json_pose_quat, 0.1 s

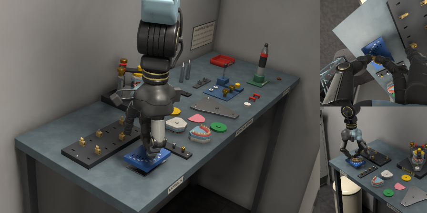R 470 334 70, -1 0 -100, 95 -31 -1, 9, tips 0 -17 175, 30 94 176, 0 15 177, -30 96 176. Camera -159 841 589, 68 -57 -45, -60 -79 9
{"arm": {"position": [0.470, 0.334, 0.070], "rotation": [0.000, -0.810, -0.586, 0.004], "gripper": 0.009, "thumb": [0.000, -0.017, 0.175], "index": [0.030, 0.094, 0.176], "middle": [0.000, 0.015, 0.177], "ring": [-0.030, 0.096, 0.176]}}

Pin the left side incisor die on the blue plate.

{"arm": {"position": [0.470, 0.333, 0.067], "rotation": [0.000, -0.811, -0.585, 0.004], "gripper": 0.000, "thumb": [0.000, -0.006, 0.171], "middle": [0.000, -0.002, 0.170]}}
